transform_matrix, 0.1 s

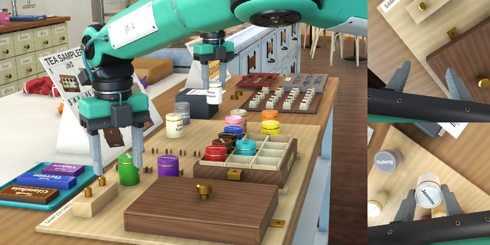R 660 -365 130, 0 0 -100, -71 -71 -1, 43. L 641 348 130, 0 -1 -100, -70 -71 1, 63. Base. Camera 231 1196 451, 31 -92 -26, -95 -31 -3
right matrix: 0.707 -0.708 0.003 0.660 -0.708 -0.707 0.004 -0.365 0.000 -0.005 -1.000 0.130; gripper: 0.043
left matrix: 0.712 -0.703 0.000 0.641 -0.703 -0.712 -0.009 0.348 0.006 0.006 -1.000 0.130; gripper: 0.063
base: 0.000 0.000 0.000

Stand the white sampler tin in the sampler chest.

right matrix: 0.708 -0.707 -0.001 0.640 -0.707 -0.708 0.002 -0.326 -0.002 -0.001 -1.000 0.158; gripper: 0.033
left matrix: 0.712 -0.702 0.000 0.641 -0.702 -0.712 -0.009 0.348 0.006 0.006 -1.000 0.130
